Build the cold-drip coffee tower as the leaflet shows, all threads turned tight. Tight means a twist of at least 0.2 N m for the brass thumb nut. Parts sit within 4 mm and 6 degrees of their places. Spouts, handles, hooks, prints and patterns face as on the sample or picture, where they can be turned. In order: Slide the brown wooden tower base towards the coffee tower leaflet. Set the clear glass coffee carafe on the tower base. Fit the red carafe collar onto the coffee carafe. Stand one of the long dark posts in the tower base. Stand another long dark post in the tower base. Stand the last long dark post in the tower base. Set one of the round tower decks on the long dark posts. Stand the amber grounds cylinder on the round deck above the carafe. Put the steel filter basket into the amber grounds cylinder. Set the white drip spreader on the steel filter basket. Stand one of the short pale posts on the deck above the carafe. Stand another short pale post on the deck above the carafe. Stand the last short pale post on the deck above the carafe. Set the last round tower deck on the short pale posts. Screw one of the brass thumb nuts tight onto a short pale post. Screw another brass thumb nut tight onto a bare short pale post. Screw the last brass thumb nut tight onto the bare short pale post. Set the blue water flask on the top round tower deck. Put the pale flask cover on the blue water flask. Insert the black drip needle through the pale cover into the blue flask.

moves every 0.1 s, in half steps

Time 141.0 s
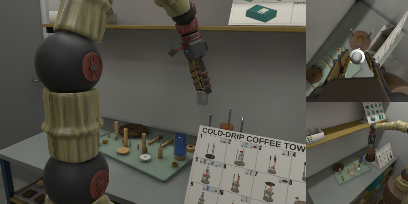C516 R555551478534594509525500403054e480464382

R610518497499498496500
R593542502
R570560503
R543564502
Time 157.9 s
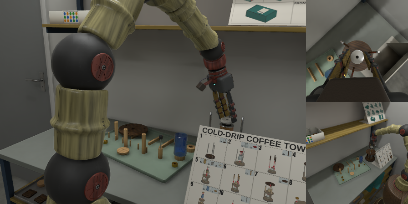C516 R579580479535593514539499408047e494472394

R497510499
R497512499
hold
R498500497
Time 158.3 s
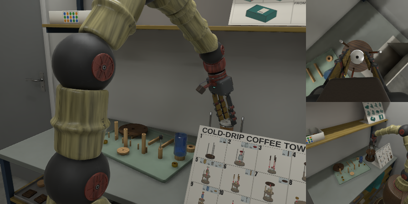C516 R579583479535593514539499408047e495473394

hold
hold
R496496498500502500514
hold
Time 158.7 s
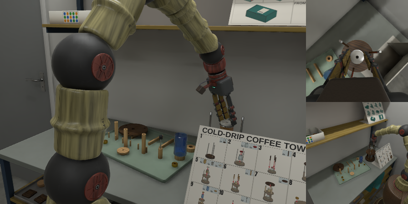C516 R579583479535593514539499408047e495473394

R497496499500500500500
hold
hold
hold
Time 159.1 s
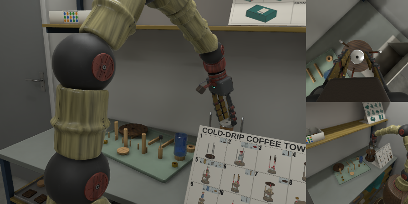C516 R579583479535593514539499408056e495473394

hold
hold
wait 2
R498484497
R496470498
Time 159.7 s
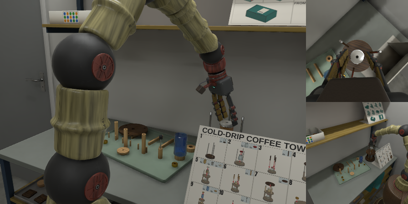C516 R579582479534593514539499408062e495473394

R486454505
R473448514
R449442528501500497500
R426442541502500496500
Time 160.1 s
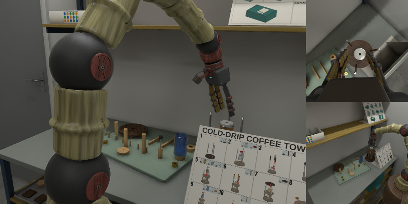C516 R574573482535593514539499408062e491470392

R408452546504498495500
R401466546503498493500
R398486546503498493500
R397506544504500495500
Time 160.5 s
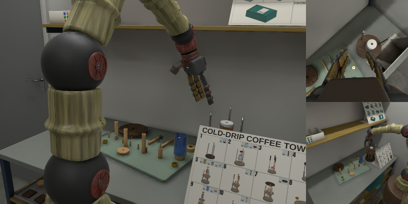C516 R554566492540590516539499408062e482468391

R399524540502500496500
R400536537502498496500
R403546535503498498500
R405552531503498498500
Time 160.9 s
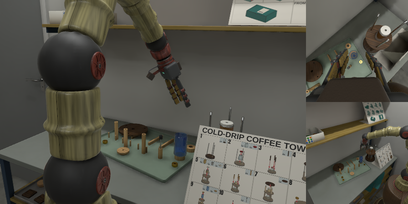C516 R533573501543589518540499408062e477470394

R408554532503498498500
R409556533503498498500
R410556535
R411556537502498499500
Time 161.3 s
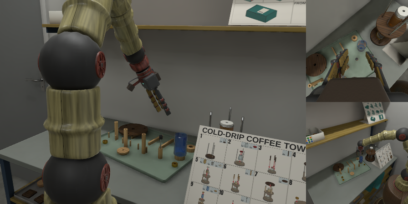C516 R513585508545587519541499409062e472474402

R416554536502498499500
R423550533
R439542527503500501500
R456534521
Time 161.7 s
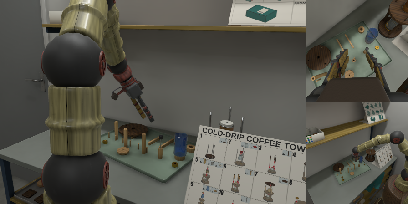C516 R497596515546586520541499409062e466479412

R474524511
R487516506
R496508501
hold
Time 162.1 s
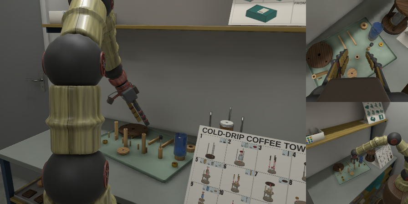C516 R493601518546586520541500409062e465481415

hold
hold
hold
R503496498
R506496498
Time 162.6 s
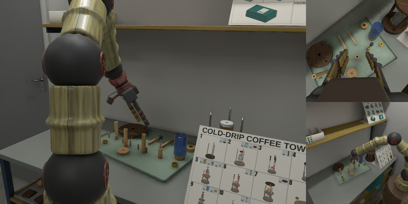C516 R493601517546587521541500409062e465481415

hold
R503498498
hold
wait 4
R503502498500500500475
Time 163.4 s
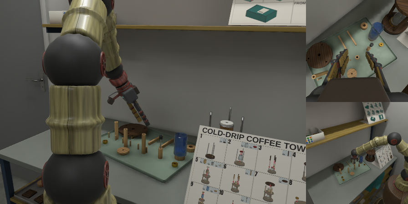C516 R493601518546587521541500409062e465481415

R503510498
R503516498
R502516496
R502514496
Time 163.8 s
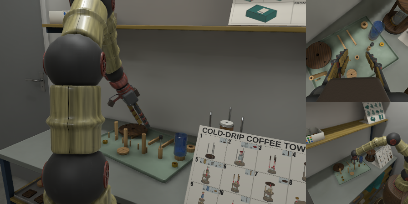C516 R493604518546587520541500409059e465483416

R502514496
R502516499
R502516499
R502516499
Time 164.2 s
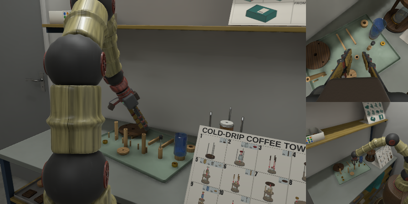C516 R493608518546587520541500409037e465484418

R501516497
R502518496
R502520496
R502530499
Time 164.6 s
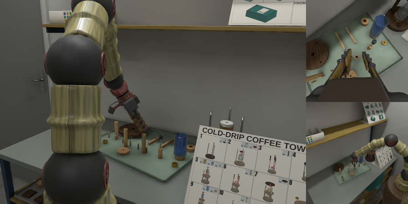C516 R493613517546587520541500409037e465486420

R502538499
R502544499
R502540496
R501530497
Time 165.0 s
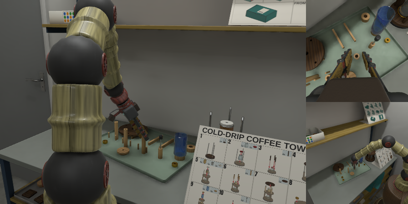C516 R494622517546587520541500409037e465490424

R501518497
hold
hold
R502496499
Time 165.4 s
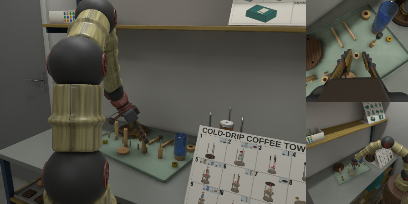C516 R493624517546587520541500409037e465492425

hold
R502496499500500500474
hold
hold
hold
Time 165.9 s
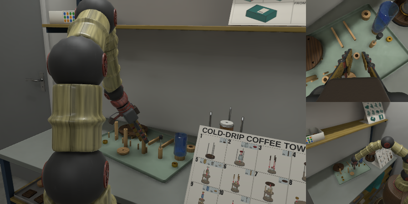C516 R493624518546587520541500409030e465492426

hold
hold
hold
hold
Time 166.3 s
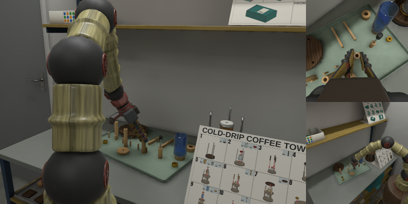C516 R493624518546587520541500409019e465492426

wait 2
R502482496
R502466496
R501446497
R502436496
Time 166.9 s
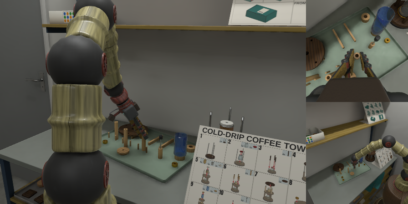C516 R493619517546587521541500409019e465489423

R509418492
R521410481498500501500
R537404470
R555408457497498502500
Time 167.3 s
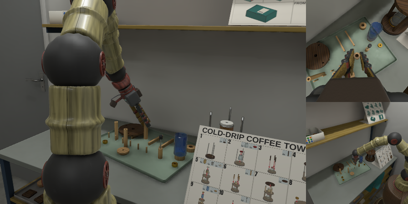C516 R497601514545587521541500409019e467480412

R569416448495498503500
R576424445495498503500
R580430447496500501500
R581432449494500499500
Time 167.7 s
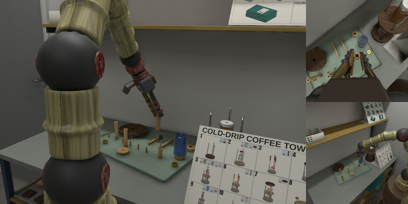C516 R512585504543588519543499410019e472473398

R583430451496498498500
R585430451498498497500
R587432450499498496500
R588432452498498494500
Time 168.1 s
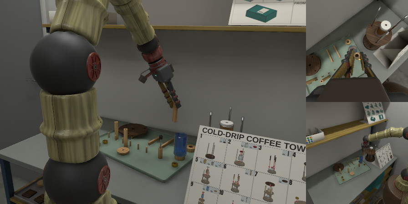C516 R530571495544588519545497411019e474468387

R588434452498498494500
R588436452500500493500
R584438452
R576444455
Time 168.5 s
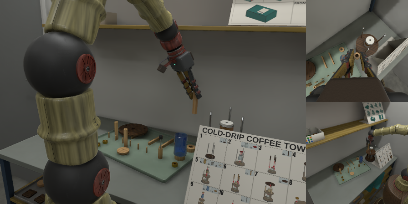C516 R548559485546587519545495411019e476465379

R564454463499500498500
R550468471
R534482479
R520492486
